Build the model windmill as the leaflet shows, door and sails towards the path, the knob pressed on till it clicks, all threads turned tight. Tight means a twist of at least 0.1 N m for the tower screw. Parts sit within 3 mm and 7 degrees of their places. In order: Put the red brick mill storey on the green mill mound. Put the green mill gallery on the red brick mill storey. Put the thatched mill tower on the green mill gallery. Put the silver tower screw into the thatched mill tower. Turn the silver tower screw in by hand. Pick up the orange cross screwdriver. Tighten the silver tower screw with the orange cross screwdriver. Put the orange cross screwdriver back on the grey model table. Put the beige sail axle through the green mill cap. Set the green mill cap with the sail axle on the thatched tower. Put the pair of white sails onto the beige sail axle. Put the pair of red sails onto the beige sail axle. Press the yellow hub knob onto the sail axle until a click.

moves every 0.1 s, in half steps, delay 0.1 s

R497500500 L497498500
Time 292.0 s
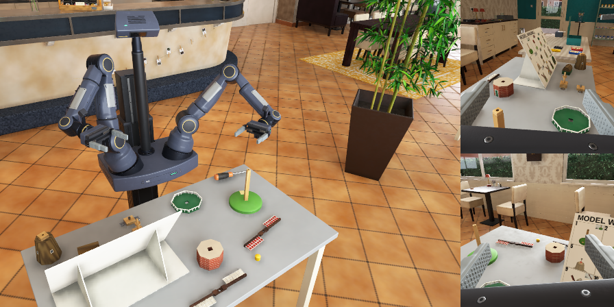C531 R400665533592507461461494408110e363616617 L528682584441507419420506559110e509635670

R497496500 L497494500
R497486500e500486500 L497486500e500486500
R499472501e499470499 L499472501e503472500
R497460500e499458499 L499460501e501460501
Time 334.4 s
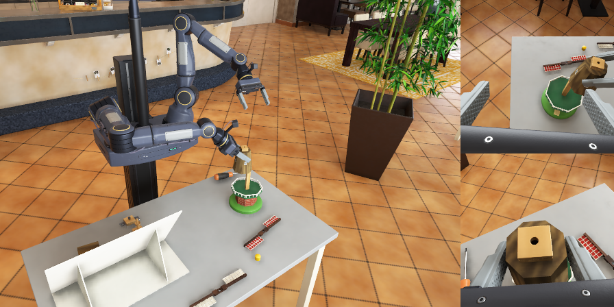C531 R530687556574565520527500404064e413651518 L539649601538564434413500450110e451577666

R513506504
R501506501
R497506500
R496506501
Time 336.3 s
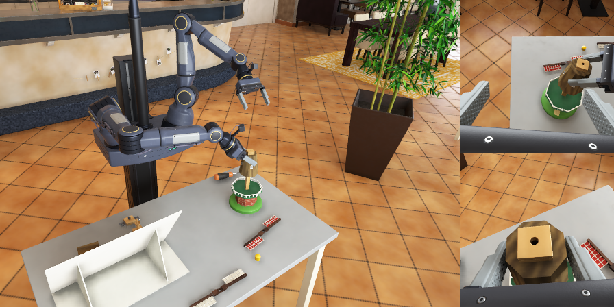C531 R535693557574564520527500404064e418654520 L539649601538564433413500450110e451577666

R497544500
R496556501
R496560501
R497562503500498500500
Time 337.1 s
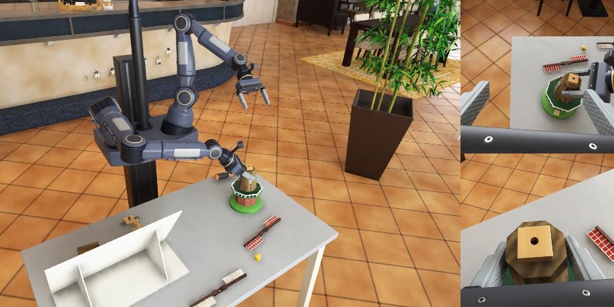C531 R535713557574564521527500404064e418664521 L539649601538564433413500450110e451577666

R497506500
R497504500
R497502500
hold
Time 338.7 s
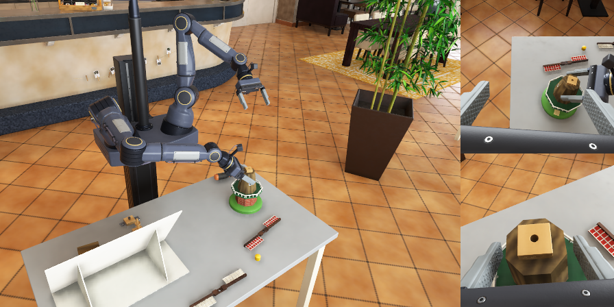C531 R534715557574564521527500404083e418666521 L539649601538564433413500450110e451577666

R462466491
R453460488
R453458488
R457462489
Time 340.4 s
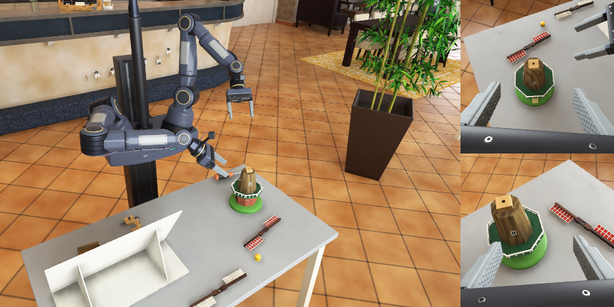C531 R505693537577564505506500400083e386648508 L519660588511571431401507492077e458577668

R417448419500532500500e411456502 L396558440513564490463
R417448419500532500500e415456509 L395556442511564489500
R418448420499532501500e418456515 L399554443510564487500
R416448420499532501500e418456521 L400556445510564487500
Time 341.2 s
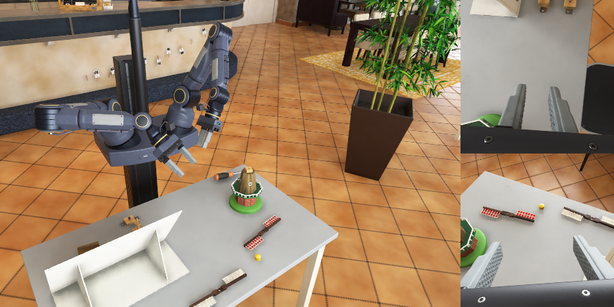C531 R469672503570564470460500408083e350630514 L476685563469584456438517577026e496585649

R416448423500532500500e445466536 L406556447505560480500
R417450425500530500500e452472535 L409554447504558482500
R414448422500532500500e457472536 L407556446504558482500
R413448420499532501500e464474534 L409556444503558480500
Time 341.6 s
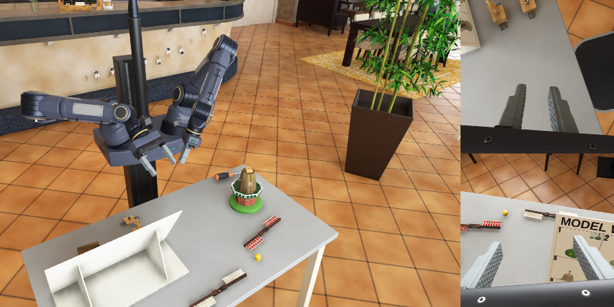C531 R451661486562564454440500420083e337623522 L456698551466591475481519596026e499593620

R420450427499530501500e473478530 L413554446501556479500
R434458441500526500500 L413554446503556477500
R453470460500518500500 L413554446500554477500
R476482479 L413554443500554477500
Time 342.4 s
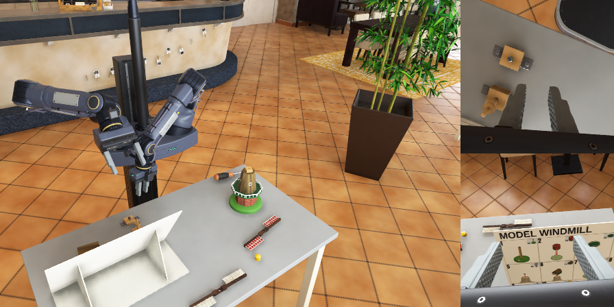C531 R431649467547565440421500438083e330617530 L418723526489599500563507577026e465617574

L452530467497530486500
L477514483499516493500
hold
hold
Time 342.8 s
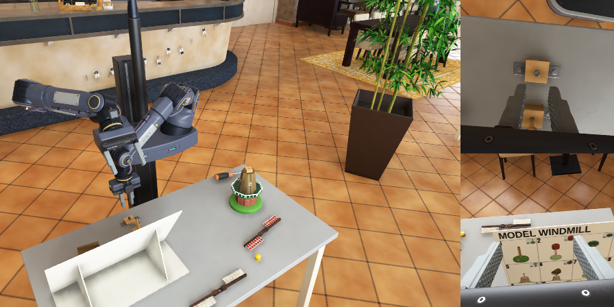C531 R431649467547565440421499438083e330616530 L407730518500600501580499560026e450629568

hold
hold
hold
R501498504
R503498506 L503498503
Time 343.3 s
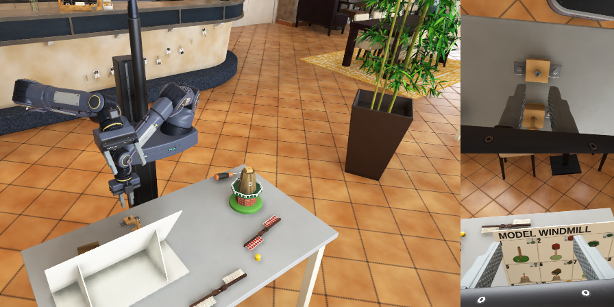C531 R431649467547565440421499438083e330616530 L407730518500600500580500560026e450629568

hold
hold
hold
L500508503
L500522503
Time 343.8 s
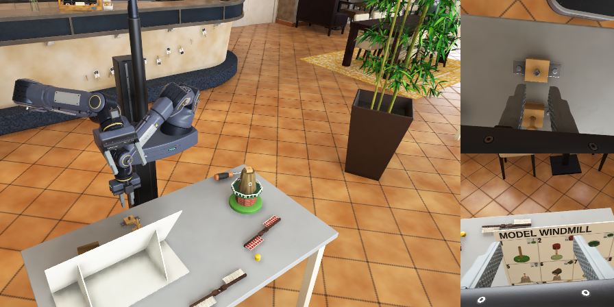C531 R431649467547565440421499438083e331616530 L407730518500600500580500560026e450628568

L500538500
L500548500
L500552500
L501550501
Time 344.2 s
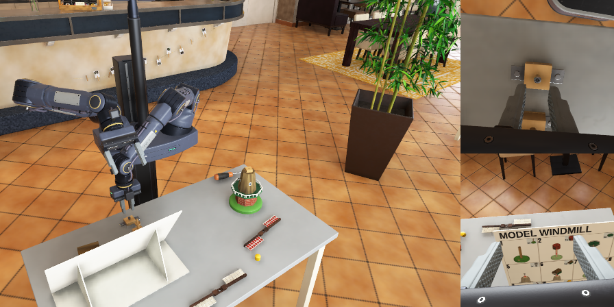C531 R431649467547565440421499438083e331616530 L407739518500600500580500560026e449633567

L501542501
L501530501e503526494
L500514503
hold
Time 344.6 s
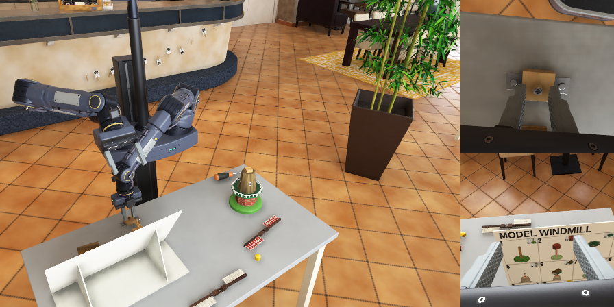C531 R431649467547565440421499438083e331616530 L407747518500600500580500560026e448640565

hold
hold
L501498501499500501474
hold
hold
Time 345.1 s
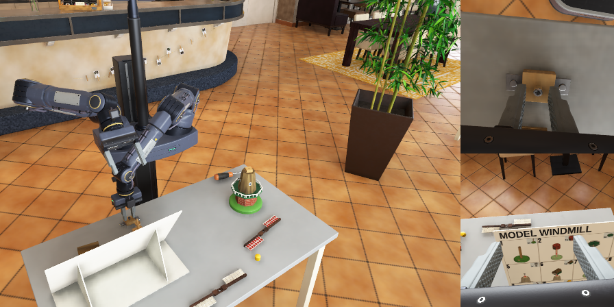C531 R431649467547565440421499438083e331616530 L407747518500600500580500560026e448640565

hold
hold
hold
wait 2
L500490503
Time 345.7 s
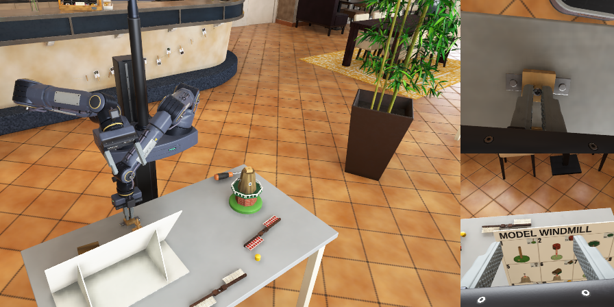C531 R431649467547565440421499438083e331616530 L407747518500600500580500560009e448640565

L500478503
L500464503
L500450503
L500432503
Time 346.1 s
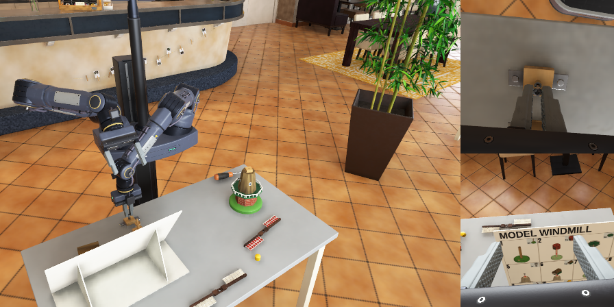C531 R431649467547565440421499438083e331616530 L407742518499600500580501560009e449637566

L500420503
L500428503
L500448503
L500472503
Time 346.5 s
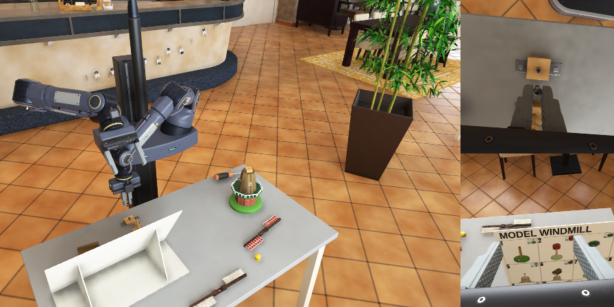C531 R431649467547565440421499438083e331616530 L407727518499600500580501560009e451627569

hold
hold
hold
B500497502
B502488507
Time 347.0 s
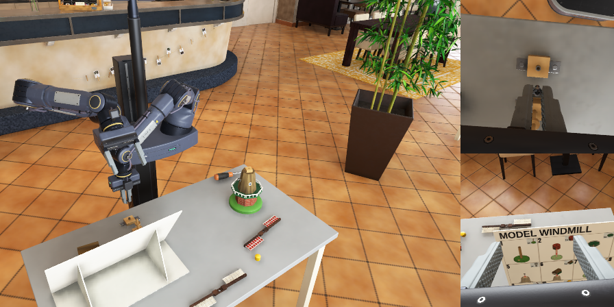C531 R431649467547565440421499438083e331616530 L407725518500600500580500560009e451626570

B504475515
L499500499 B505463522
B507452529
B508444534
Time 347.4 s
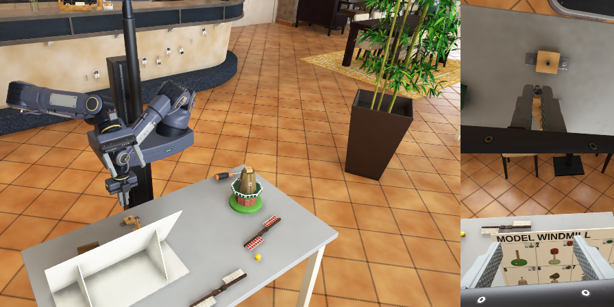C531 R431649462549565442424499435083e328616521 L405725512499600500577501563009e446626565

B509441536
B510439537
B510438537
B509442535
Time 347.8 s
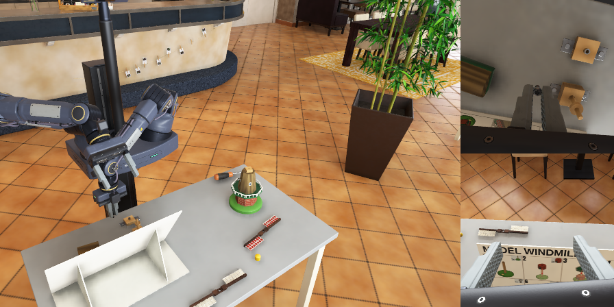C531 R430649448555564447431499427083e321616496 L399725495500600500570501571009e435626552

B507450530
B506458525
B504470518
B502483510
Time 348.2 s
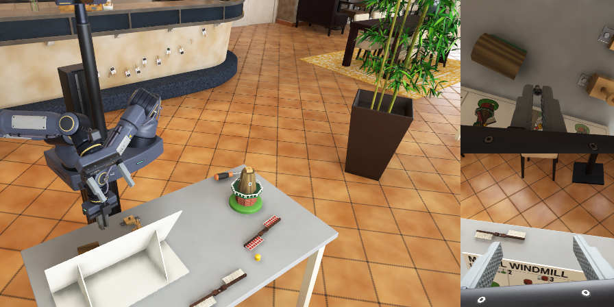C531 R431649436560565453438500421083e318616473 L395725479500600500563500577009e426625540

hold
hold
hold
hold
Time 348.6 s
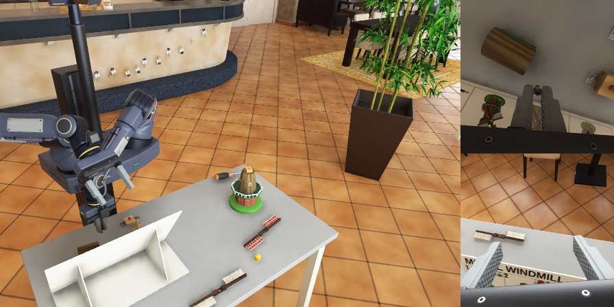C531 R431649434561565454440499420083e318616469 L395725477500600500562501579009e424625538

R499500499501500499500
hold
hold
L517486514497492503500
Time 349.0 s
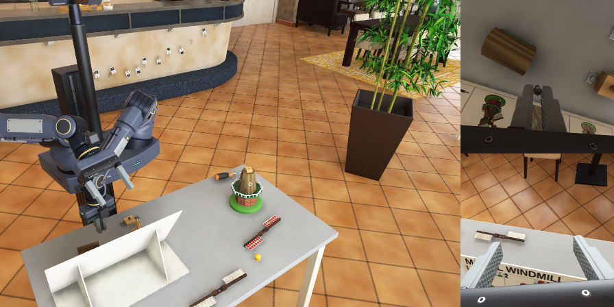C531 R431649433561564454440500420083e318617469 L395725476500600500562500579009e424626537

L538474526493480507500
L561458540490468510500
L576448551487460513500
L584442557486456514500
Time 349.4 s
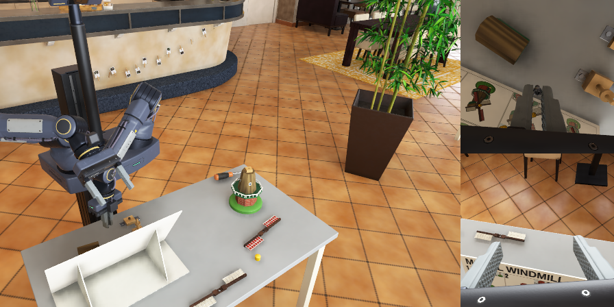C531 R431649433561564454440500420083e318616469 L402720481496600495551507586009e431618544

L581442557486456514500
L578438557485452516500
L577436558483448517500e548442606
L576436560482446519500e539446611
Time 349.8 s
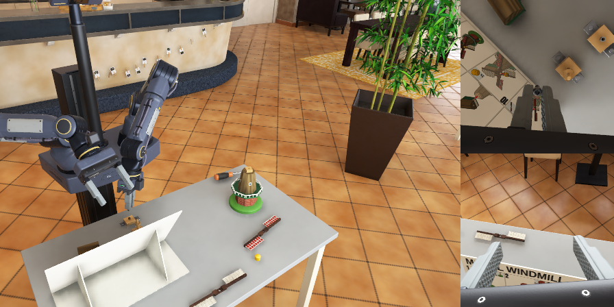C531 R431649434561564454440500420083e317617469 L420708492489597481518521596009e444602563

L573436560482444519500e523450614
L570432563479440519500e507452616
L569430564479436519500e494456620
L570428566479434521500e483462620
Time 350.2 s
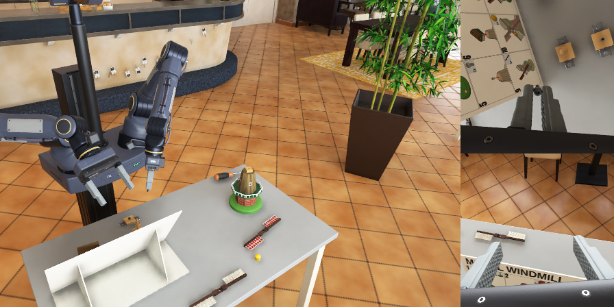C531 R431649433561565454440500420083e317617469 L436694505488591461473534590009e450590589

L569430564479436521500
L573428566476434521500
L573430566478434520500
L573430566479434521500
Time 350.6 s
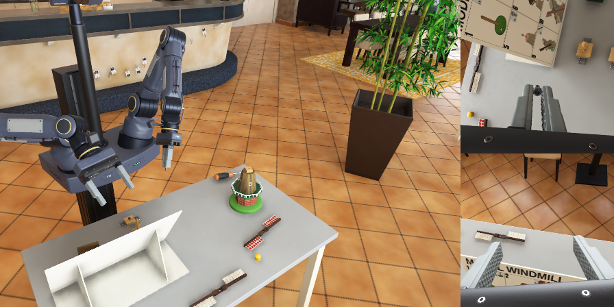C531 R431649434561564454440500420083e317617469 L451678518498582443429539559009e444583614

L572430567479436521500
L573430568478436520500
L574428570478434520500
L574428573478432523500
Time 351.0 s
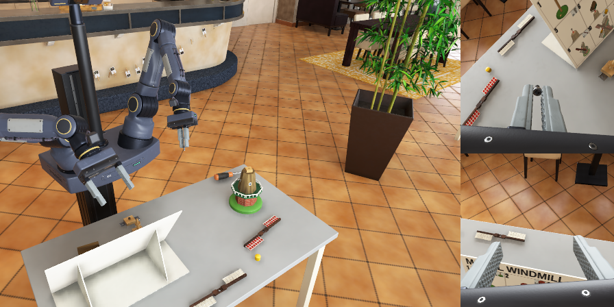C531 R431649434561564454440500420083e318617469 L467663532516573433406531512009e429580633

L574428573478434523500
L576430574478434520500
L570434571479438519500
L557446559483448517500
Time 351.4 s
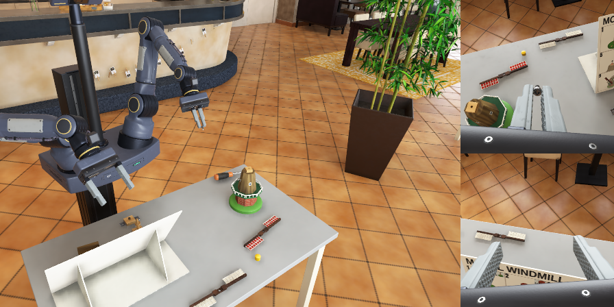C531 R431649434561564454440500420083e318617469 L483648547538566435409513460009e415580642

L540462542489462511500e467494488
L521480524494480506500e479494488
L504492510499494501500
L499498501
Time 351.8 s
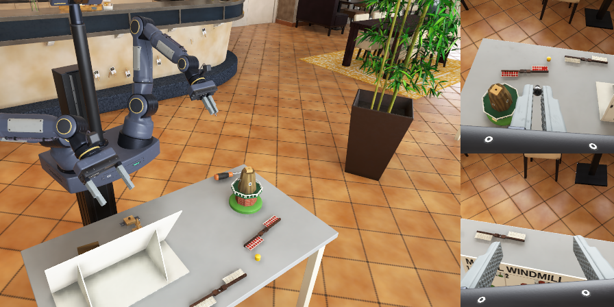C531 R431649434561564454440500420083e318617468 L493640557550565442424500435009e408580641

hold
R500500506500500500507
R512508520499500496500
R529516539497502492500
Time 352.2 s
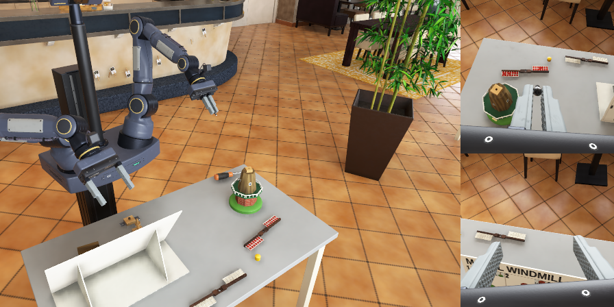C531 R431649434561565454440500420083e318617468 L493639557550565442424500435009e407580641

R549528562497502486500e534500491
R562538580497502483500e552510481
R568544591496502482500e566522472
R568542591496500482500e577532469
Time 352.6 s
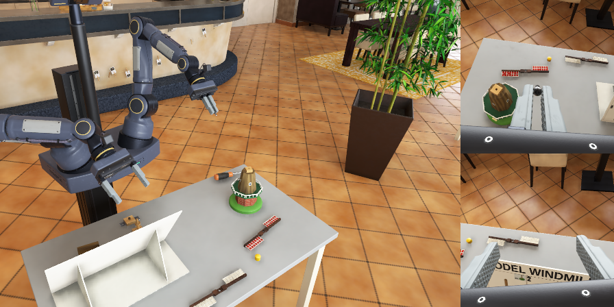C531 R441655446566558452439504421090e325617466 L493640557550565442424500435009e407580641

R566542590497496483500e585544471
R568542591497494483500e593550473
R568542591496492484500e599558479
R568542591494490486500e602560487
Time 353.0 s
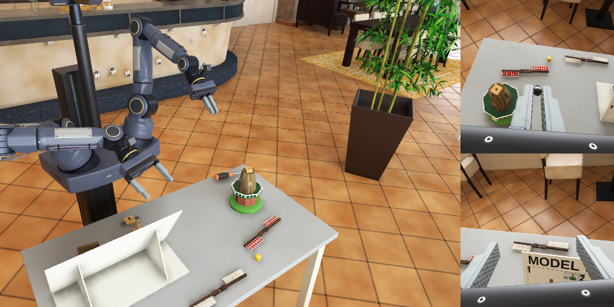C531 R456665465574547452441509420090e343626460 L493640557550565442424500435009e407580641

R566544593494488486500e600564495
R565542591496484487500
R566544593496482487500
R568542591496480487500
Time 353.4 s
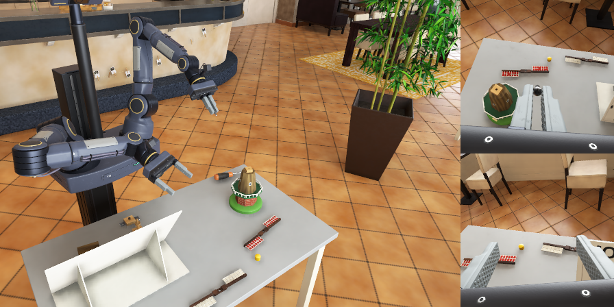C531 R471675484582538457450512414090e365639459 L493640557550565442424500435009e407580641

R569544595496478490500
R565544594494476492500
R565544594494472492500
R566544595494470492500
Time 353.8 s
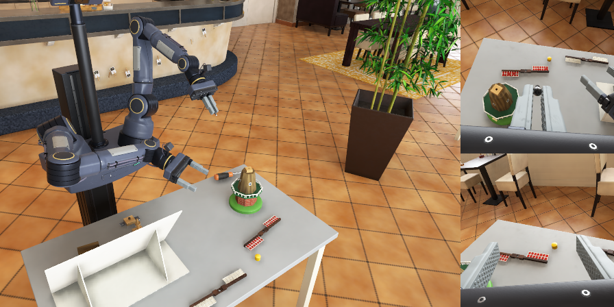C531 R486684504590530470465512407090e383651464 L493640557550565442424500435009e407580641

R565544594494468494500
R565546597493466496500
R563544593491466497500
R563544593493464499500
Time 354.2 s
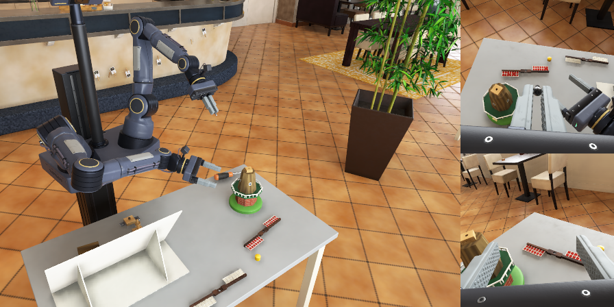C531 R501695525596525490488508401090e396661473 L493640557550565442424500435009e407580641

R563546595492460500500
R559544591492460500500
R548536574493466501500
R535526553496476501500
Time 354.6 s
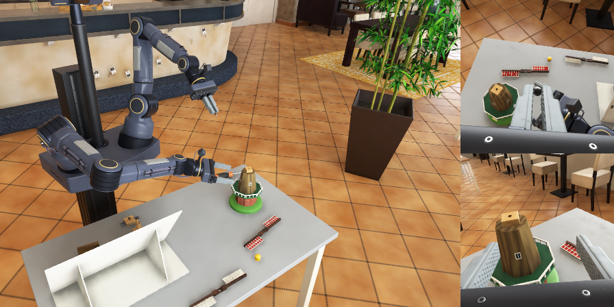C531 R515705545596524515515502401090e406668483 L493640557550565442424500435009e407580641

R516510524497488500500
R503500506
hold
hold
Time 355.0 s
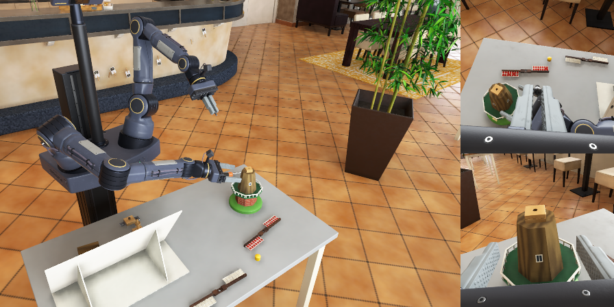C531 R520709553593526525526500404090e409670488 L493640557550565442424500435009e407580641

hold
hold
R497496497
R497496494
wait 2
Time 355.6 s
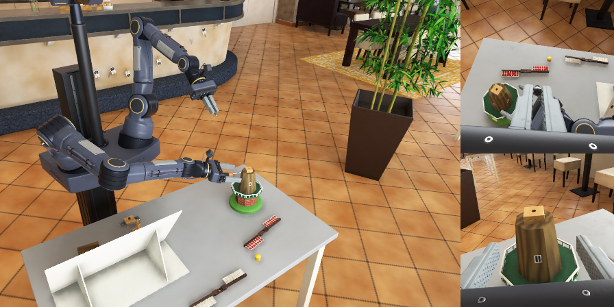C531 R520708552593526525526500404090e409670488 L493640557550565442424500435009e407580641

hold
R507500504
R520504508
R531508514
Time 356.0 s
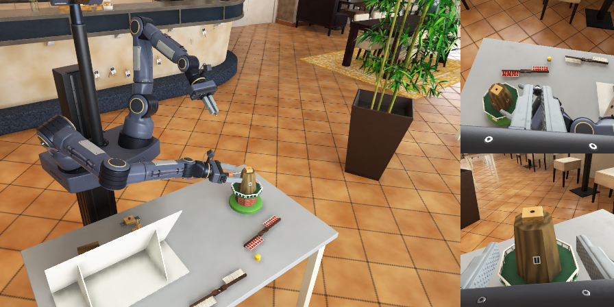C531 R521709553593526526526500404090e409670489 L493640557550565442424500435009e407580641

R541510515500498500500
R543512516
R543510516
R536508515
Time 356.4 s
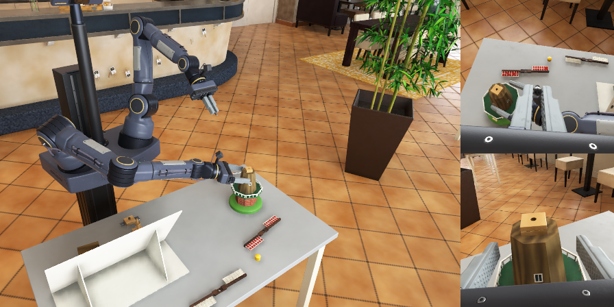C531 R530712556593526526527500404090e414672496 L493640557550565442424500435009e407580641

R523504508
R510500504
hold
hold
